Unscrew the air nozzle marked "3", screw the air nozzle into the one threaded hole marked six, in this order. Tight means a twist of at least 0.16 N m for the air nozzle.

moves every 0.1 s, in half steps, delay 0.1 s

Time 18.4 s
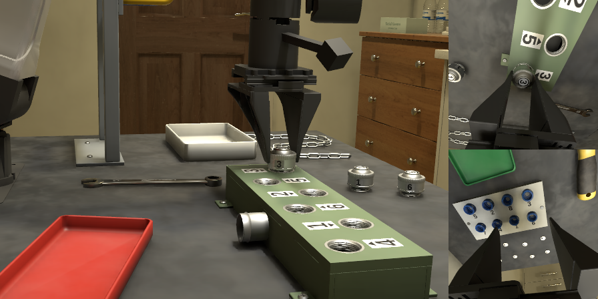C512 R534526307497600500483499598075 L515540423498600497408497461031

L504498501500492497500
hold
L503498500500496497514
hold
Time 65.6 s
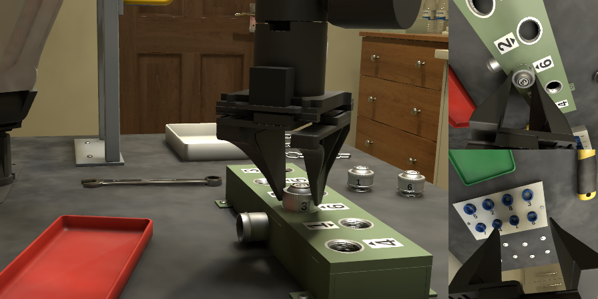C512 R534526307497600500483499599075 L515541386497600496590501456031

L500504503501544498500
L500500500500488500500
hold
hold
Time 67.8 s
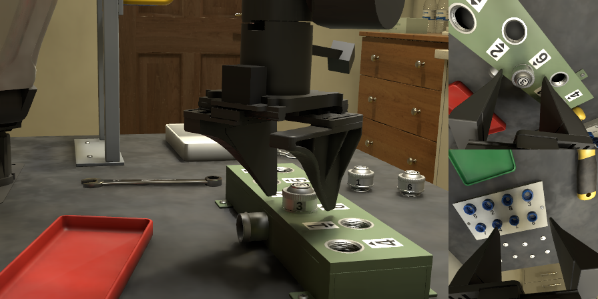C512 R534526307497600500483499599075 L515540386497600497580501440060

L490450505501478498500
L478442510500476500505
L461444517500474500500
L452450522500474497505
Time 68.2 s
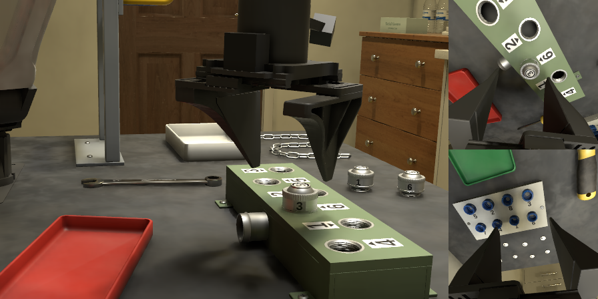C512 R534526307497600500483499599075 L511532389496600498588503453070

L446460525500474497500
L451472526501476498500
L456482523503484500500
L464488519
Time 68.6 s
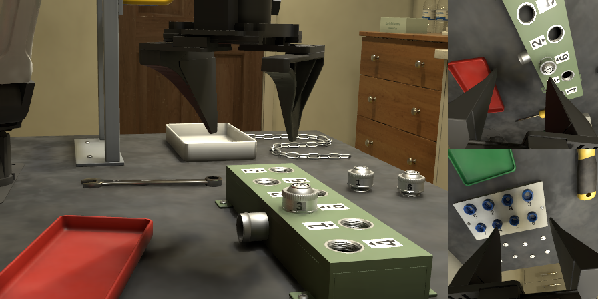C512 R534526307497600500483499599075 L503527393497600497594502467075

L475492513
hold
hold
hold
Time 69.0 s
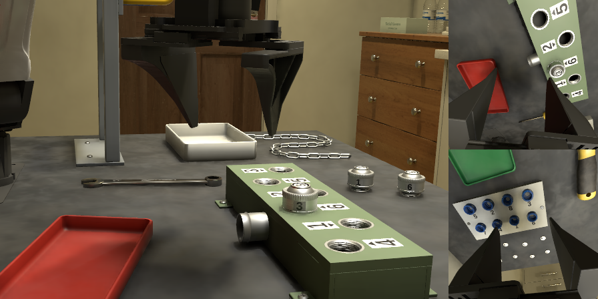C512 R534526307497600500483499599075 L500527394497600498594503467075

hold
hold
hold
hold
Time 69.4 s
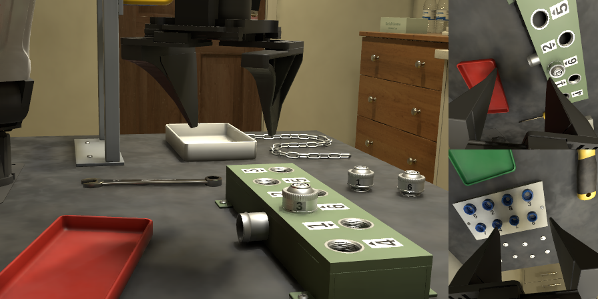C512 R534526307497600500483499599075 L500527394496600498594503467075

hold
hold
hold
hold
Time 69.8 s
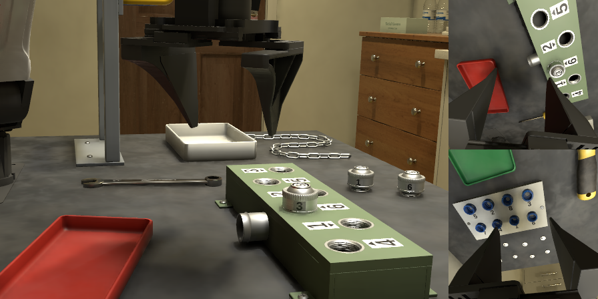C512 R534526307497600500483499599075 L500527394496600498594503467075

done
